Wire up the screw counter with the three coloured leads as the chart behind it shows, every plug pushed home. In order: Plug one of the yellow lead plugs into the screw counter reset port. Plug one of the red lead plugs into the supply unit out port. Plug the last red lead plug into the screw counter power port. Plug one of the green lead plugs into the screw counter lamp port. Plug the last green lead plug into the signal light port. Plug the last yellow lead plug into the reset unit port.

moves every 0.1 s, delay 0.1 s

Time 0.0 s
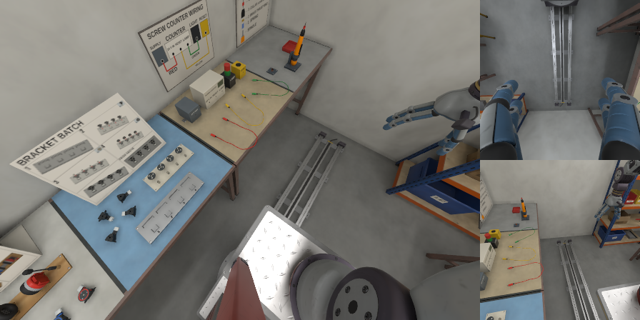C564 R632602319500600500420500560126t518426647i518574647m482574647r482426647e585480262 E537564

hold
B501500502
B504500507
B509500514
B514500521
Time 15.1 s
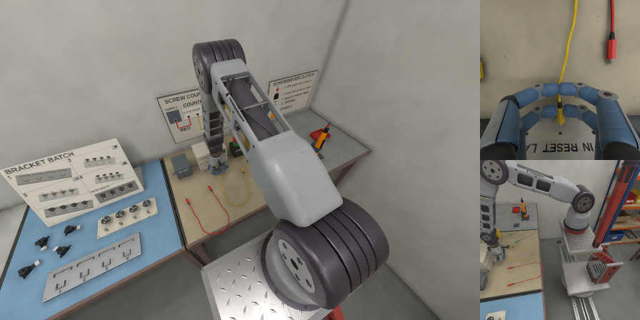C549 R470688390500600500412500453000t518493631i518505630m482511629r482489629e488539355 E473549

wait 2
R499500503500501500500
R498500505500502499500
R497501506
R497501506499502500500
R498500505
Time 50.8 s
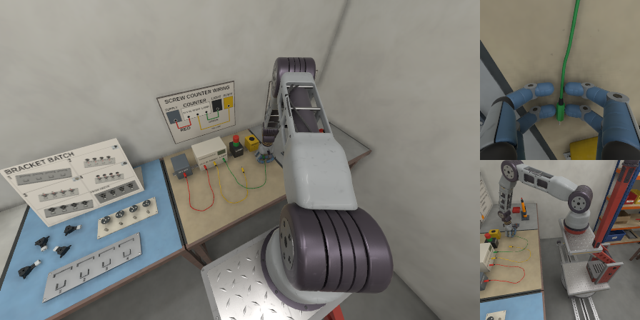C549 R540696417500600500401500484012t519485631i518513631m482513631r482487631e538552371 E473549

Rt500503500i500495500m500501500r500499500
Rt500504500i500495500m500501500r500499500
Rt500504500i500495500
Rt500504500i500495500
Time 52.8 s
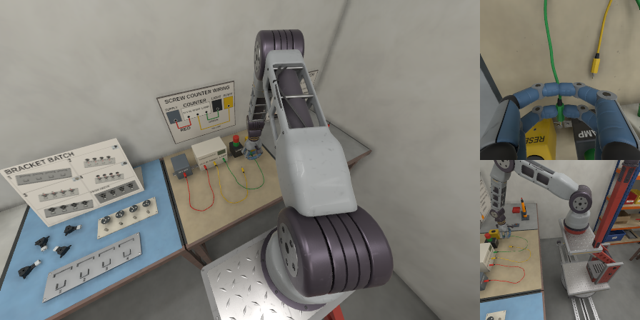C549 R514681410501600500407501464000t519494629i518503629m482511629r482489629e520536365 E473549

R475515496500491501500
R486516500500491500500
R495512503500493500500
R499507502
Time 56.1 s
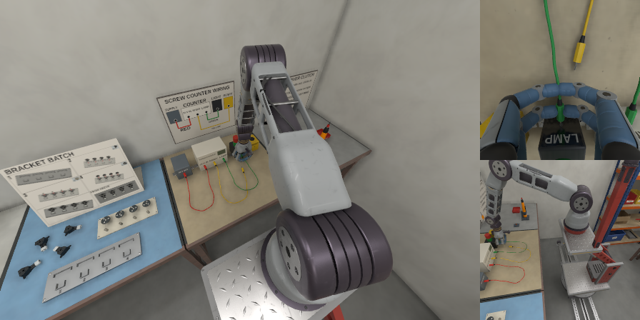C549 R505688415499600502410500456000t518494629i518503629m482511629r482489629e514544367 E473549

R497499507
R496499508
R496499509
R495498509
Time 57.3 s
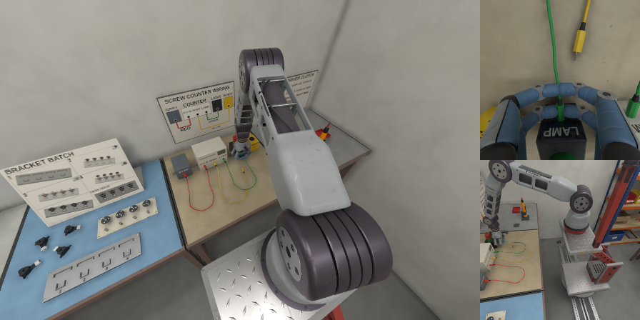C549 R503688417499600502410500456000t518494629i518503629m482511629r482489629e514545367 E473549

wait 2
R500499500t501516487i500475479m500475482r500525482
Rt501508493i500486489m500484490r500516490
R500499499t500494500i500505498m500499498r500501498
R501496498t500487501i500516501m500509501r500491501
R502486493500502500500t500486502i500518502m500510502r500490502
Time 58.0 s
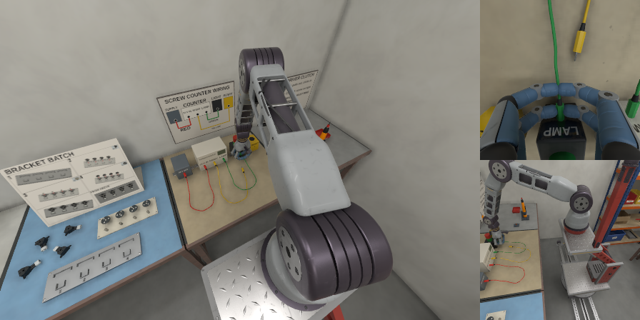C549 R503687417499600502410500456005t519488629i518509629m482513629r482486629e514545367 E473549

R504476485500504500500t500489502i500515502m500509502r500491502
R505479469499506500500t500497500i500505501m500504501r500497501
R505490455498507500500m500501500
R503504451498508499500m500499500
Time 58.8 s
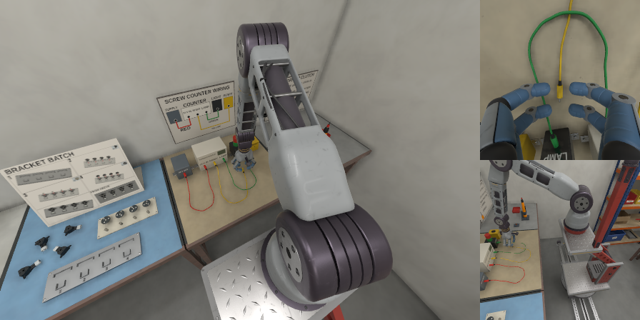C549 R506686391500600500403500474025t519480631i518521631m482520631r482479631e512533362 E473549

R500503496499502500500
hold
hold
R500500500500500500500
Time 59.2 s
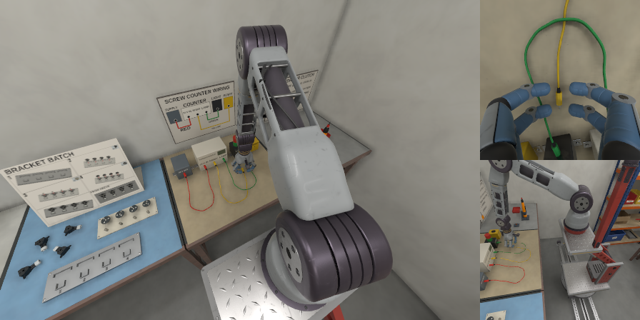C549 R506686391500600500403500475025t519480631i518521631m482520631r482479631e512534362 E473549

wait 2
R501508501
R502516502
R502521501500499500500
R501520501
R500517500
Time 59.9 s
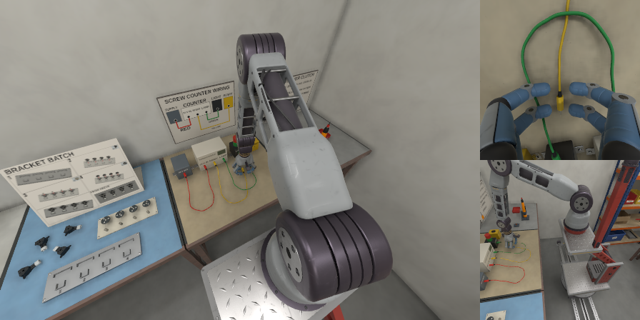C549 R506692391500600500403500474025t519480631i518521631m482520631r482479631e512540365 E473549

R500512500
hold
R500502500
hold
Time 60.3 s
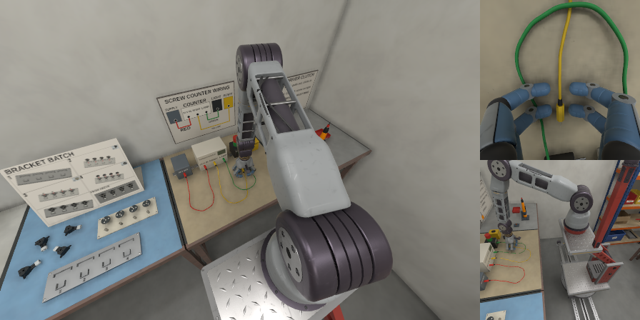C549 R506696391500600500403500474025t519480631i518521631m482520631r482480630e512543366 E473549

hold
Rt500503500i500496500m500496500r500503500
Rt500504500i500495500m500495500r500505500
Rt500504500i500495500m500495500r500505500
Rt500503500i500495500m500495500r500505500
Rt500503500i500495500m500495500r500505500
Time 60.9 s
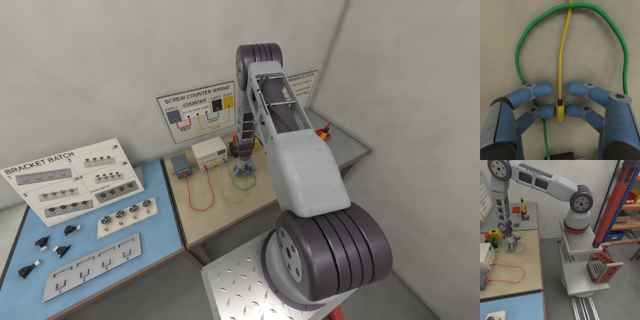C549 R506696391500600500403500474016t519484630i518516630m482515630r482484630e512543366 E473549

Rt500503500i500495500m500495500r500505500
Rt500503500i500495500m500500501r500500501
Rt500504500i500495500m500501500r500499500
Rt500504500i500495500
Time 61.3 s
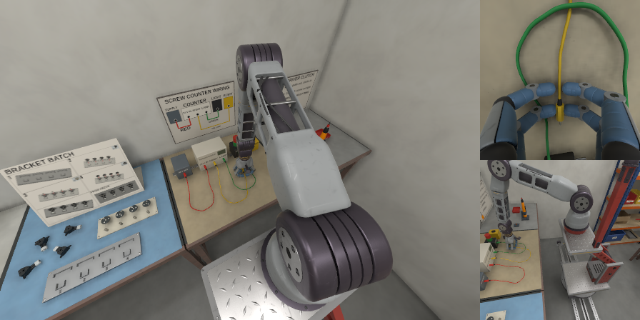C549 R506696391500600500403500474006t519487630i518510631m482513631r482486631e512543366 E473549

Rt500504500i500495500
Rt500504500i500495500
Rt500504500i500495500
Rt500504500i500497500
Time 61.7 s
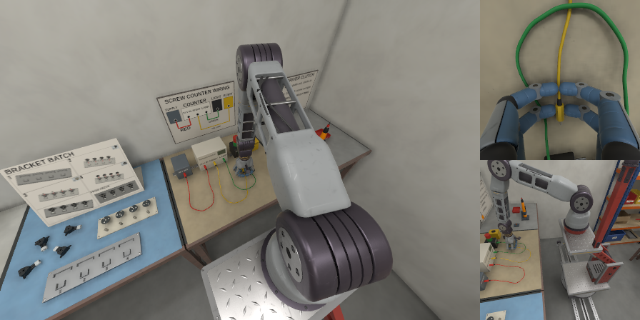C549 R506696391500600500403500474000t519491631i518507631m482513631r482485631e512543366 E473549

Rt500507495i500489492m500489494r500511494
Rt500514489i500478483m500479486r500521486
Rt500519484i500472475m500473479r500527479
R500496500t500518486i500473477m500475481r500526481
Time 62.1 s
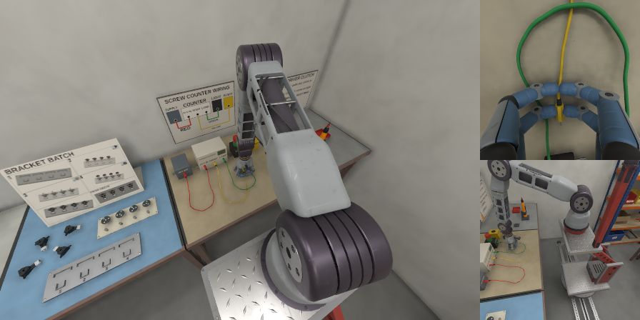C549 R506696391500600500403500474000t519493630i518505630m482510629r482488629e512543366 E473549

R500487500500499500500m500475482r500526482
R502474503500498500500
R507464509500496500500
R516465518500495500500i500473478
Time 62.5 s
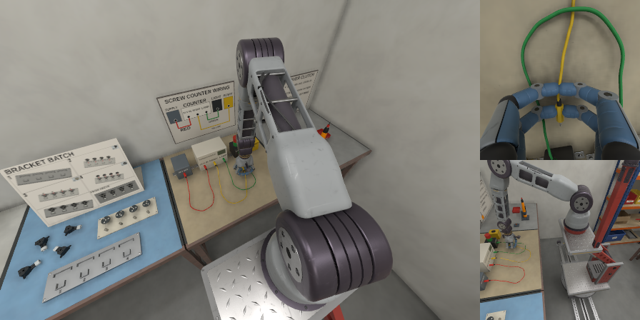C549 R508687393500600500404500471000t519493630i518505630m482510628r482488628e514535363 E473549

R526476528500495500500
R533489537500495500500
R536496540500495500500
R535500539500495500500
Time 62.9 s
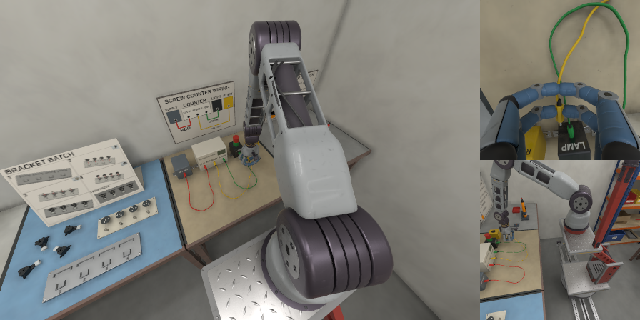C549 R518681404500600500406500465000t519493630i518505630m482510628r482488629e524534364 E473549

R534502538500495500500
R528506534500495499500
R521511528500495499500
R512515520501495500500
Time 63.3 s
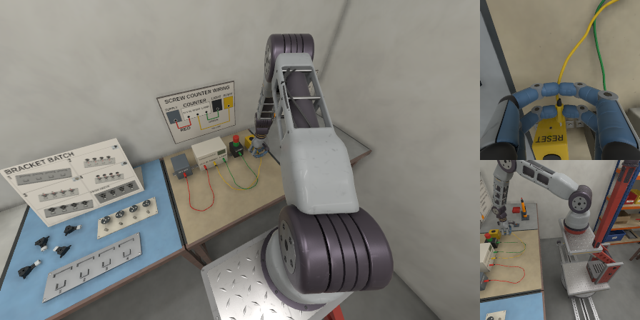C549 R531682419500600500409500459000t519493630i518505630m482510628r482488629e532542368 E473549

R505516511501495500500
R500512505
R499506501500498500500
R500501500
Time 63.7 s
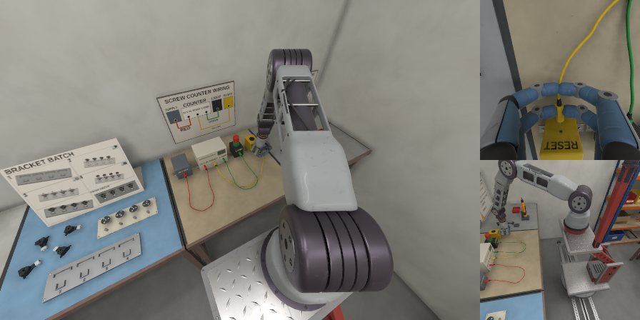C549 R533687423500600500411500454000t519493630i518505630m482510628r482488629e533547370 E473549

hold
hold
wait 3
R498501503500501500500
R496501506500502499500
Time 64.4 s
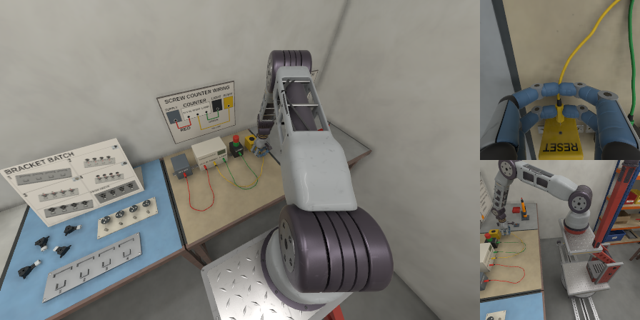C549 R533688423500600500411500454000t519493630i518505630m482510628r482488629e533548370 E473549

R496501507
R496501507500502500500
R497501507
R496500506
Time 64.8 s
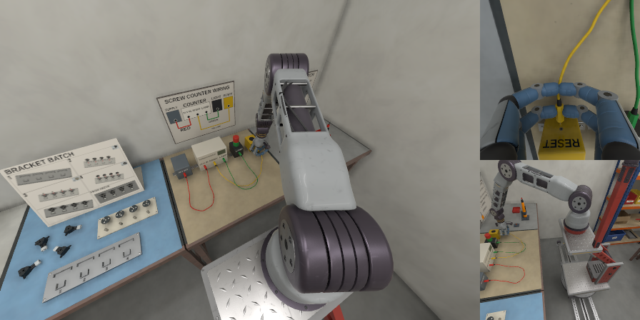C549 R531688426500600500410500456000t519493630i518505630m482510628r482488628e532550370 E473549

R497499506
R497500506
R497500506
R496499507
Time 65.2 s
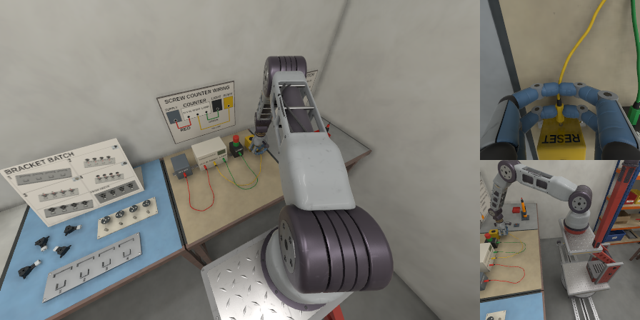C549 R530688428500600500410500456000t519493630i518505630m482510629r482488629e531551371 E473549

R496498508
R496499508
R496498509
R495498511
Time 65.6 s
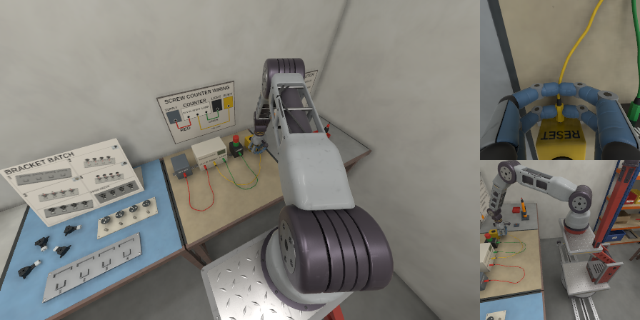C549 R529688430500600499410500456000t519493630i518505630m482510629r482488629e530553371 E473549

R495498509
hold
R498499505
R499499503
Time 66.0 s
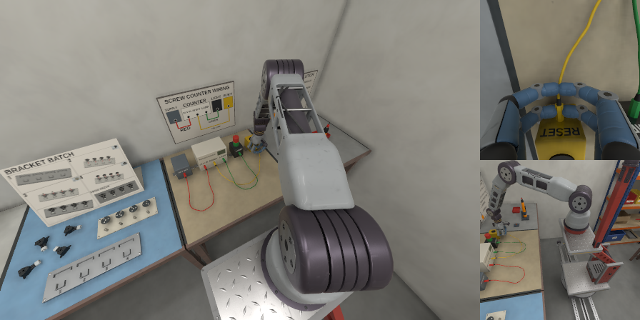C549 R528688431500600500410500456000t519493630i518505630m482510629r482488629e530553371 E473549

R500499501
R500500500
R500500500
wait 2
R500500500t499514488i500477481m500478484r500523484
Rt500500496i500495493m500494494r500508494
R500499500t500483501i500518500m500514501r500488501
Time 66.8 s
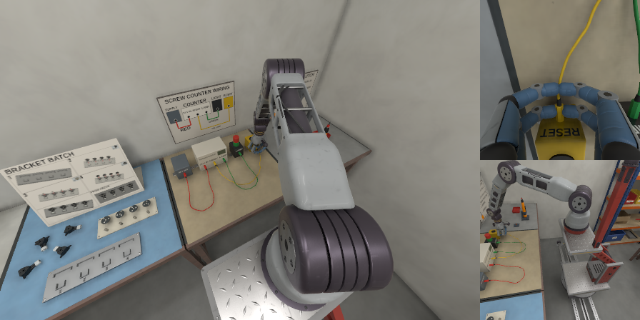C549 R529688430500600500410500456000t518493629i518504629m482510629r482488629e530552371 E473549

R501496499t500476503i500527502m500521502r500481502
R502485496t500477503i500529502m500523502r500479502
R505472492t500490501i500515501m500512501r500489501
R509461484t500498500i500505500m500504500
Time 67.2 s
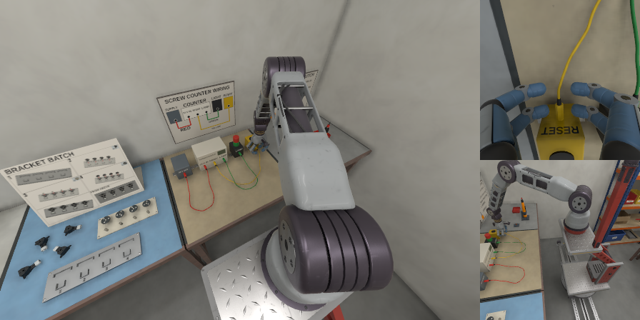C549 R529684429500600500410500456046t518468632i518530630m482530630r482470630e531546369 E473549

R513457476i500499500
R517458468t500501499m500499500r500501500
R519462465t500501499
R518467466
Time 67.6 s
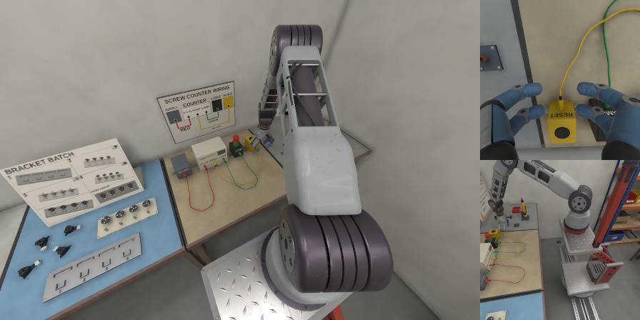C549 R535667419500600501410501456047t518468631i518531630m482532630r482469630e535526361 E473549

R516471470
R512478476
R509484484
R504492492
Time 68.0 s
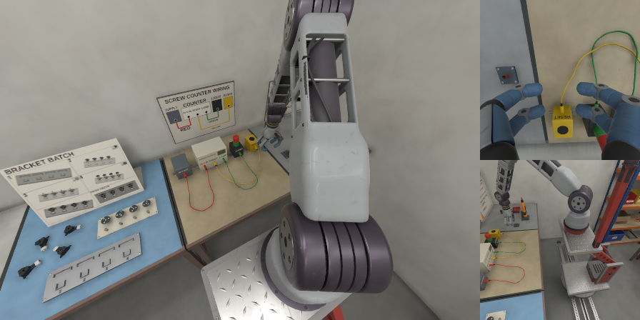C549 R541656407500600500410500456046t518469631i518531630m482531630r482469630e538515355 E473549

hold
hold
hold
hold
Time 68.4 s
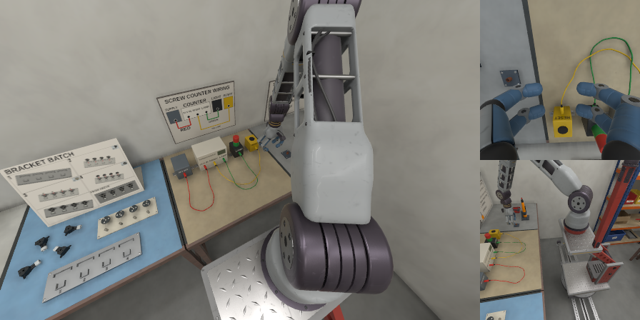C549 R542655406500600500410500456046t518469631i518531630m482531630r482469630e539514354 E473549

hold
hold
hold
hold
